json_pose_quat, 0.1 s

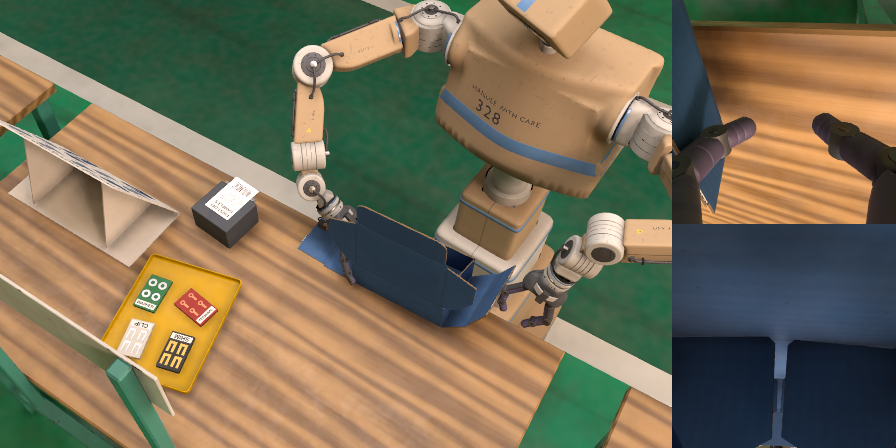R 415 -145 862, -6 75 -66, -100 -8 -1, 126, tips 0 -88 137, 0 84 139. L 400 220 956, 23 -27 -94, -8 95 -29, 39, tips 0 28 146, 0 -28 146. Base. Camera 1230 369 2333, -46 -36 -81, -61 79 0
{"right": {"position": [0.415, -0.145, 0.862], "rotation": [0.283, -0.671, 0.615, 0.302], "gripper": 0.126, "thumb": [0.000, -0.088, 0.137], "index": [0.000, 0.084, 0.139]}, "left": {"position": [0.400, 0.220, 0.956], "rotation": [0.110, -0.058, 0.982, -0.143], "gripper": 0.039, "thumb": [0.000, 0.028, 0.146], "index": [0.000, -0.028, 0.146]}, "base": [0.000, 0.000, 0.000]}

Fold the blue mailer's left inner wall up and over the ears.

{"right": {"position": [0.415, -0.145, 0.861], "rotation": [0.280, -0.671, 0.616, 0.304], "thumb": [0.000, -0.076, 0.142], "index": [0.000, 0.066, 0.146]}, "left": {"position": [0.400, 0.216, 0.960], "rotation": [0.108, -0.057, 0.984, -0.132], "gripper": 0.041, "thumb": [0.000, 0.029, 0.146], "index": [0.000, -0.029, 0.146]}}
